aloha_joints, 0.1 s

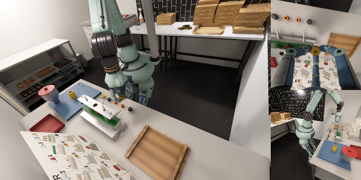R joints -39 20 101 -7 53 -26, 373 298 1005, 0 0 -100, 37 93 0, 23, tips 0 -21 146, 17 10 146, -16 9 146. Torso joints 271. Base. Camera 633 653 1397, -54 -53 -65, -58 79 -17
[-0.672, 0.347, 1.760, -0.116, 0.927, -0.456, 0.16, 0.000, -0.021, 0.146, 0.017, 0.010, 0.146, -0.016, 0.009, 0.146, 0.271, 0.000, 0.000, 0.000]

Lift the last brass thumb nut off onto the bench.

[-0.733, 0.347, 1.873, -0.130, 0.822, -0.376, 0.06, 0.000, -0.008, 0.141, 0.004, 0.001, 0.139, -0.001, -0.002, 0.137, 0.271, 0.000, 0.000, 0.000]
